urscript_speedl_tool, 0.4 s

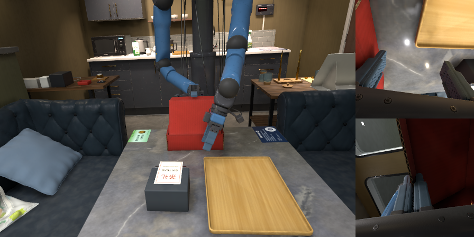R 60 280 942, -6 -13 -99, -1 99 -13, 7. L 90 407 747, -39 91 -17, -6 -21 -98, 93. Base. Camera 1226, -2 37 93, 100 5 0

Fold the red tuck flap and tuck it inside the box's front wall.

speedl(in_tool([0.000, 0.025, 0.007, 0.56, -0.01, 0.00]), a=5) # right
rq_move(244) # right
speedl(in_tool([0.000, 0.000, 0.000, 0.00, 0.00, 0.00]), a=5) # left
rq_move(1) # left
set_base([0.000, 0.000, 0.000])
